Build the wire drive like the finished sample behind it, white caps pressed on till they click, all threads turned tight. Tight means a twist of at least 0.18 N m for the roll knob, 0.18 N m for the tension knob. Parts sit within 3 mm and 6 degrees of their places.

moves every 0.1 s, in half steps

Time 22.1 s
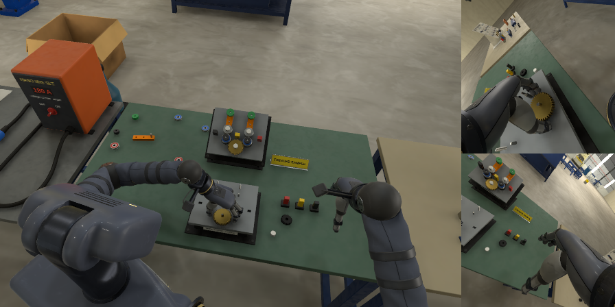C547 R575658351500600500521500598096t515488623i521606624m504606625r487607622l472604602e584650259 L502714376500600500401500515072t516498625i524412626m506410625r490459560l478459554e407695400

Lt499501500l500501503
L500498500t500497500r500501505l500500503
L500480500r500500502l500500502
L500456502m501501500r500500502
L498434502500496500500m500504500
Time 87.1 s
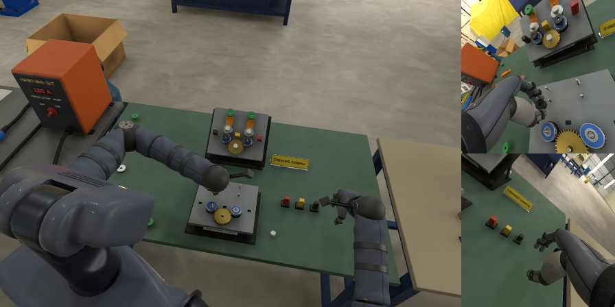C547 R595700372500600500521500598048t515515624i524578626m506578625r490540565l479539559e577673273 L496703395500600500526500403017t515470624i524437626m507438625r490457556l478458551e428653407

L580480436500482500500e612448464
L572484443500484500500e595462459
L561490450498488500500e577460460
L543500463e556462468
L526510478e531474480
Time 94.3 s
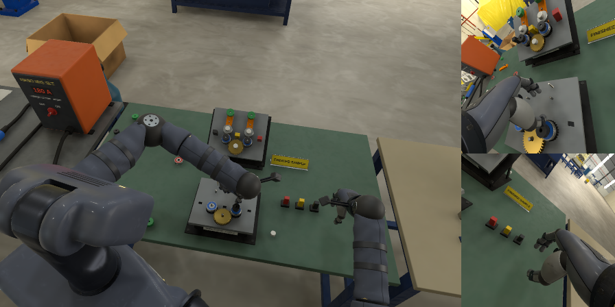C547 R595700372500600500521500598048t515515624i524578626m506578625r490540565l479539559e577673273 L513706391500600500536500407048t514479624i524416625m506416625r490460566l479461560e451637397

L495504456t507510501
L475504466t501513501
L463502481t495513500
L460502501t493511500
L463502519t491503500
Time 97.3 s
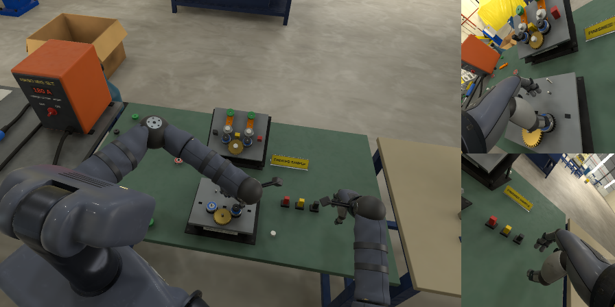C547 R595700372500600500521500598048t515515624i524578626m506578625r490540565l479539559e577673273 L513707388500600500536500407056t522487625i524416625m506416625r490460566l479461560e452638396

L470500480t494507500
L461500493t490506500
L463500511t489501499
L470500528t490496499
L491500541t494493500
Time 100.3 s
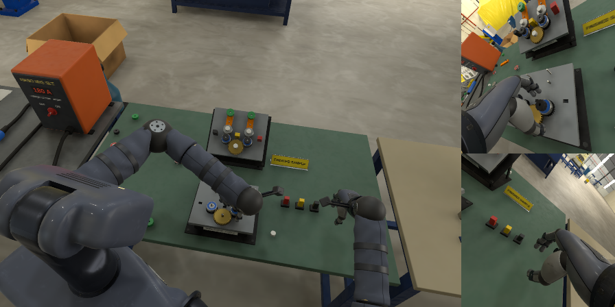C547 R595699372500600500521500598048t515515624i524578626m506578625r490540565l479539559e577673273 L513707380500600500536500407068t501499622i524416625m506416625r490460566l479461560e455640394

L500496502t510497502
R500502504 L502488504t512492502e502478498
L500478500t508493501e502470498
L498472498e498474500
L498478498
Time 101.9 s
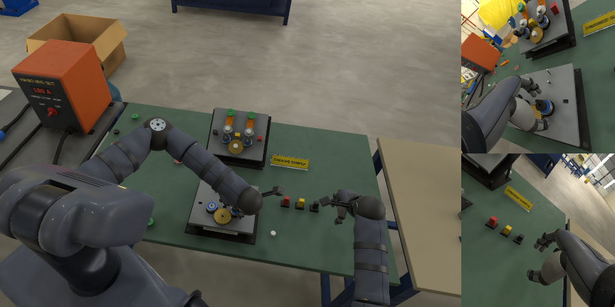C547 R595700372500600500521500598048t515515624i524578626m506578625r490540565l479539559e577673273 L513707380500600500536500407054t515488624i524419625m506419625r490460566l479461560e456637394

Lt501494500i500503500m500503500r500500499l500500499
Lt500496500i500505500m500505500r500500499l500499500
Lt500496500i500505500m500505500r500499500
Lt500496500i500505500m500505500r500500501l500500501
Lt500496500i500504500m500504500
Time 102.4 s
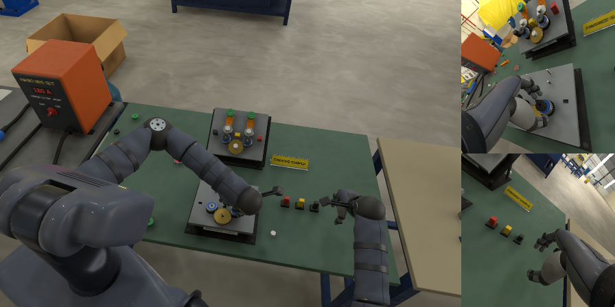C547 R595700372500600500521500598048t515515624i524578626m506578625r490540565l479539559e577673273 L513707380500600500536500407043t515482624i524425625m506424625r490460566l478461560e456637394

L500500500t500501500i500501500m501500500
Lt500494499i499503499m500503499r500500499l501500499
Lt500501500i500501500m500501500l501500500
Lt500495500i500503500m500503500l500500499
Lt500501501i500499501m500500501
L500500500500490500500i500499500
L500500500500458500500t500501500m500499500r500500501e513538489
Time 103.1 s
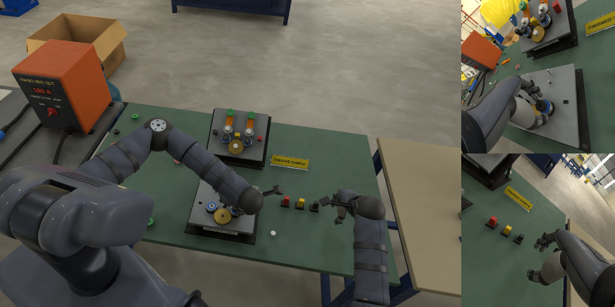C547 R595700372500600500521500598048t515515624i524578626m506578625r490540565l479539559e577673273 L513707380500600500542500409038t515480625i524427625m506427626r490460566l478461559e456638394

L500500500500426500500l501500501
L500502500500414500500e526524476
L500500500500424500500e526496478
L500498500500456500500
hold
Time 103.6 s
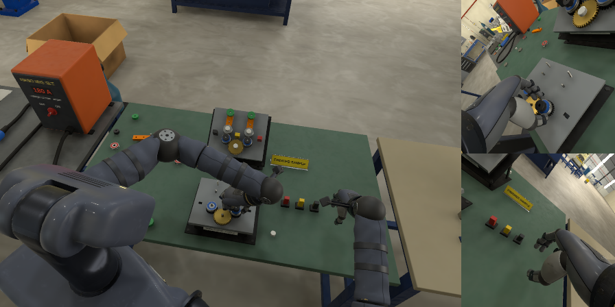C547 R595700372500600500521500598048t515515624i524578626m506578625r490540565l479539559e577673273 L513707380500600500585500447038t515480624i524427625m506426625r490460567l479461560e462643389

hold
hold
Lt500495500i500504500m500505500
hold
Li500504500m500505500
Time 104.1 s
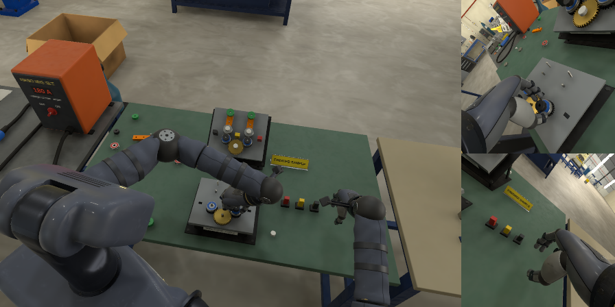C547 R595700372500600500521500598048t515515624i524578626m506578625r490540565l479539559e577673273 L513707380500600500585500447030t515476624i524430625m506431625r490460567l479461560e462643389

Lt500496500i500504500m500505500
Li500504500m500505500
Lt500496500i500504500m500505500
Lt500501500i500504500m500505500
Li500504500m500505500
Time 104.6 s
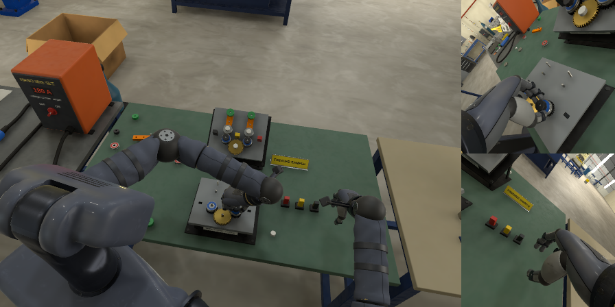C547 R595700372500600500521500598048t515515624i524578626m506578625r490540565l479539559e577673273 L513707380500600500585500447022t515473624i524435625m506437626r490460567l479461560e462643389

Li500505500m500501500
Li500505500
Lt500497500i500501500m500502499
Lt501487497i499505498m500507497r500500498l500500498
Lt502477493i498510496m499512495r500500497l500500497
Lt502478493i498511496m499512495r500500497
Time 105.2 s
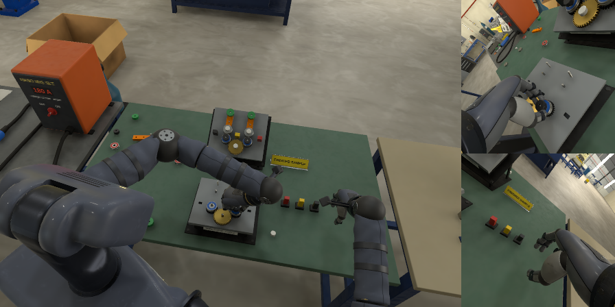C547 R595700372500600500521500598048t515515624i524578626m506578625r490540565l479539559e577673273 L513707380500600500585500447017t515471624i524439625m506440625r490460564l479461558e461643389

Lt502478493i498512496m499512495r500500497l501500497
Lr500500497
Lt503478493r500500497l501499498
Lr500500497l500500498
hold
Lr500499497l500500498
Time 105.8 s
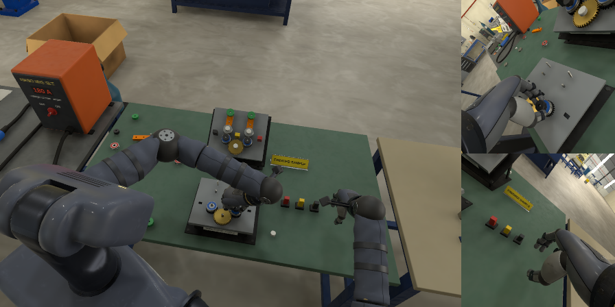C547 R595700372500600500521500598048t515515624i524578626m506578625r490540565l479539559e577673273 L513707380500600500585500447017t514471624i524439625m505440625r491460559l479461554e462643389

hold
L500500500500512500500
L500500500500550500500r499499498l500499499e485494513
L500500500500586500500e468502526
L500500500500602500500t501476492i498513495m500512495l500499499e464478531
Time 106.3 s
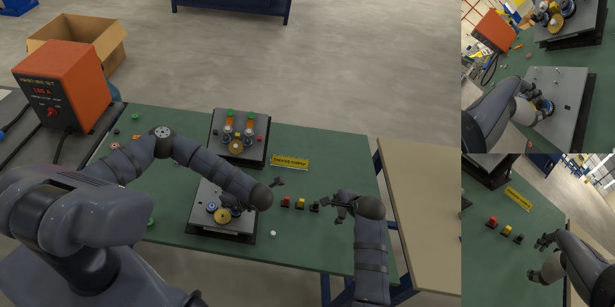C547 R595700372500600500521500598048t515515624i524578626m506578625r490540565l479539559e577673273 L513707380500600500555500416015t520470624i524439625m505442625r490459557l479459552e458643392

L500498500500592500500t497478492m501510495r500498499l500499499e466448527
L502498502500554500500t493476491i497515494m501510495
L504498502t490474489i497517493m501510494
Lt489472488i497518493m500511494
Lt488472488
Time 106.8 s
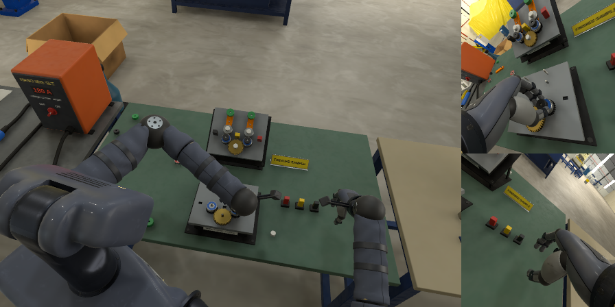C547 R595700372500600500521500598048t515515624i524578626m506578625r490540565l479539559e577673273 L512707380499600500524500403013t524469624i524438625m505444625r490457556l478459551e454637395

L504498502502512498500
L504498502500552498500t487472488
L504498502500574500500e458468525
L504498500500552500500t486473488
L504498500
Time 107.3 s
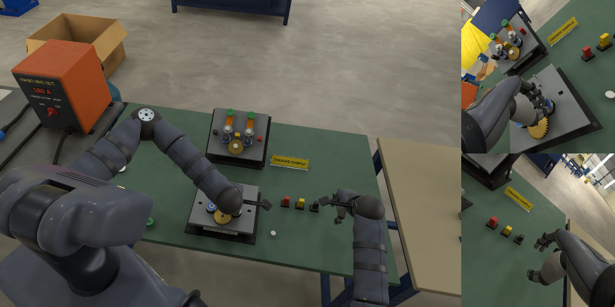C547 R594700372500600500521500598048t515515624i524578626m506578625r490540565l479539559e577673273 L512707380499600500487500401013t524469624i524438625m505444624r490457556l478459551e448633399

Lt484473488
Lt483472487
L504498500500510498500
L504498500500536498500
L504498500500552498500
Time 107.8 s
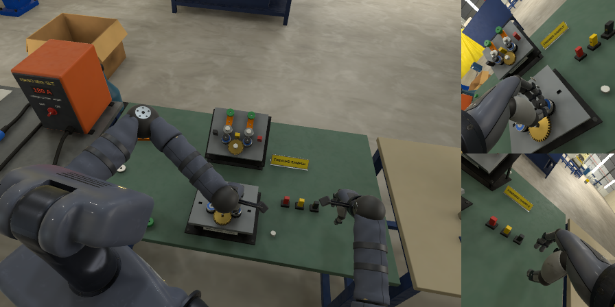C547 R595700372500600500521500598048t515515624i524578626m506578625r490540565l479539559e577673273 L513707380500600500472500404013t523469624i524438625m505444624r490457556l478459551e445632400

L504498500500538500500
hold
hold
hold
L504498498500524498500e482488507
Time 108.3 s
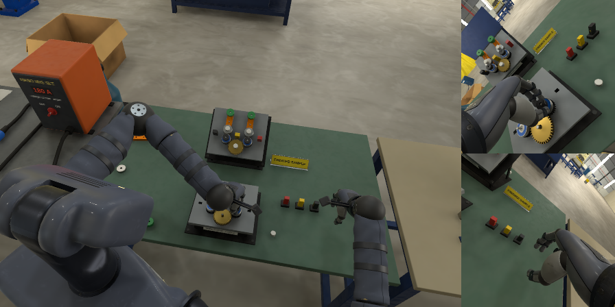C547 R595700372500600500521500598048t515515624i524578626m506578625r490540565l479539559e577673273 L512707381499600500461500408013t523469624i524437625m505444624r490457556l478459551e442631402

L504498498500542498500
L504498498500534500500
hold
hold
Lt490478492i498515495m501508496
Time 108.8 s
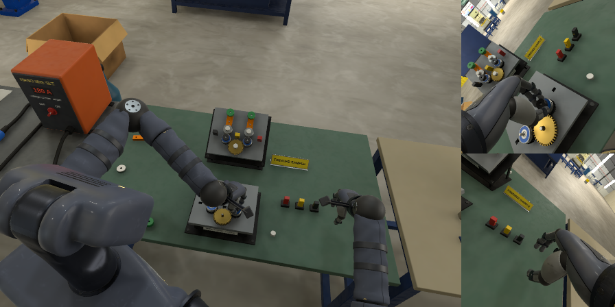C547 R595700372500600500521500598048t515515624i524578626m506578625r490540565l479539559e577673273 L512707381499600501445500416013t524468623i524437626m504445624r490457556l478459551e438630404

Lt495493498i500505499m501503499
Lt500501500i500499500m500499500
Lt499502500i500498500m500497500
L506498496498502498500t498503500i500497500m500496500
Lt498504500i500496500m500495500
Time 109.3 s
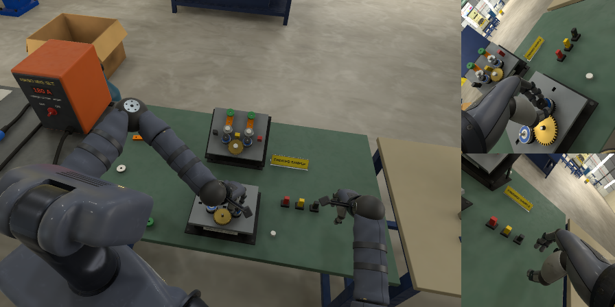C547 R595700372500600500521500598048t515515624i524578626m506578625r490540565l479539559e577673273 L512707381500600501444500417017t526471623i524434626m504443624r490457556l478459551e438630404

Lt494511500i500490499m500485500r500502504l500500503
Lt493508501i500493500m501481501l500501503
Lt493505501i500497500m502484501r500502507l501502506
Lt495501501m502495501r500500504l500501503
L496496502m501501500r500500504l500500503
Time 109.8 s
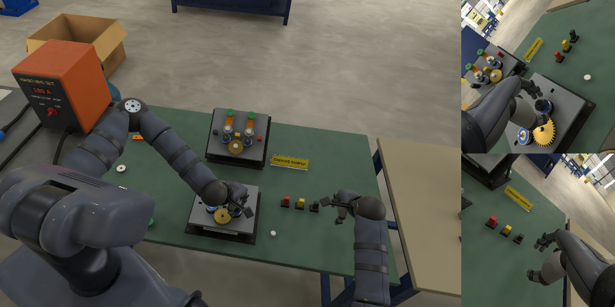C547 R595700372500600500521500598048t515515624i524578626m506578625r490540565l479539559e577673273 L513707380500600500444500417040t516480625i524426626m506424625r490459563l478460556e438630404

L496478502m500503500l500500502
L494460506m500502500r500500502
L474462522500496500500r500500502e463468509
L447476540500490500500l501500501
L426492557500484500500r500501501
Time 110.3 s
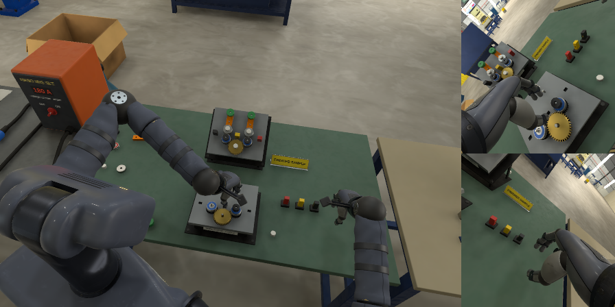C547 R595700372500600500521500598048t515515624i524578626m506578625r490540565l479539559e577673273 L506700386500600500448500415039t516480625i524427626m506427625r490459566l479460559e430624406

L417504566500480500500
L415512568500478502500l500501501e415502516
L415514566500476502500e417500510
L417512566500476500500e412504506
L417514566500478500500e410510502
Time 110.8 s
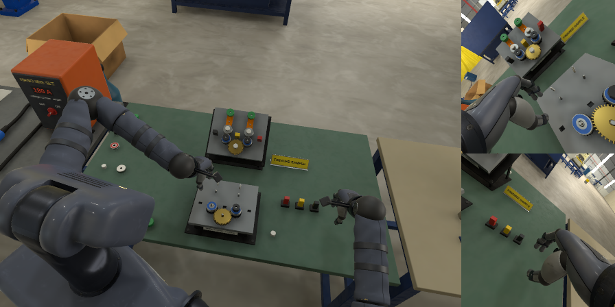C547 R595700372500600500521500598048t515515624i524578626m506578625r490540565l479539559e577673273 L483703404500600500467500406039t516480625i524427626m506427625r490460566l479461560e406625410

L415514566500478500500e414510496
L415514566500476502500e419508492
L415512566500476502500e419510488
L415512568500478500500e418512482
L415514568500478500500e424512479
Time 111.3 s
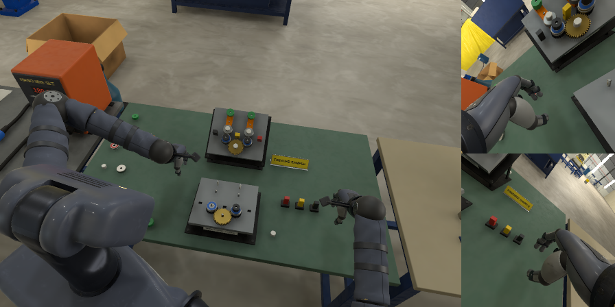C547 R595700372500600500521500598048t515515624i524578626m506578625r490540565l479539559e577673273 L460706422500600500487500401039t516480625i524427626m506427625r490460566l479461560e383628407

L415514566500478500500e428514477
L415512566502476500500e438512476
R500500500 L415514566502476502500e442516476
L417512566500478502500e442528474
L417514566500478500500
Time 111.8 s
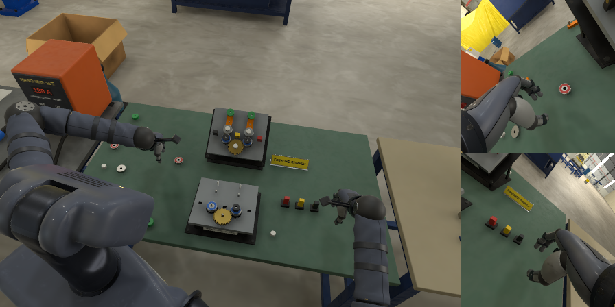C547 R595700372500600500521500598048t515515624i524578626m506578625r490540565l479539559e577673273 L437710440500600500509500400039t516480625i524427626m506427625r490460566l479461560e366633400

L415514566500478500500
L415514566500478500500
L415514566502476500500
L417512566502476500500e483502487
L417512568500478500500
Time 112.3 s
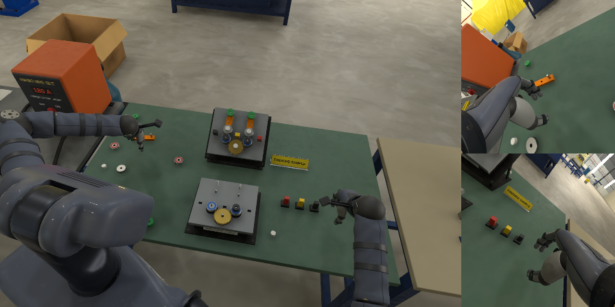C547 R595700372500600500521500598048t515515624i524578626m506578625r490540565l479539559e577673273 L414714458500600500530500404039t516480625i524427626m506427625r490460566l479461560e357636395

L415512568500478500500
L415514566502476502500
L415512566502476502500
L417512566500478500500e511502507
L418512564500478500500e517502513
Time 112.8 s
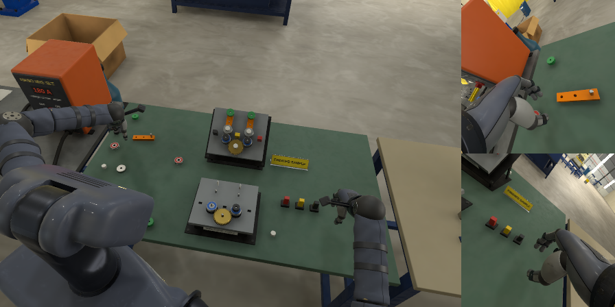C547 R595699372500600500521500598048t515515624i524578626m506578625r490540565l479539559e577673273 L391717476500600499549499413039t516480625i524427626m506427625r490460566l479461560e357638395

L424510560502480500500e519506515
L434510553502482502500e523508516
L445508544502488502500
L458506533502494500500
L477504518
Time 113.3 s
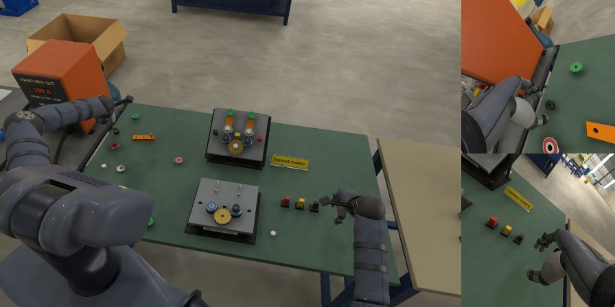C547 R595700372500600500521500598048t515515624i524578626m506578625r490540565l479539559e577673273 L376720488500600500559500419039t516480625i524427626m506427625r490460566l479461560e362640399

L494500504
L500498500
hold
L502502500
L508512503
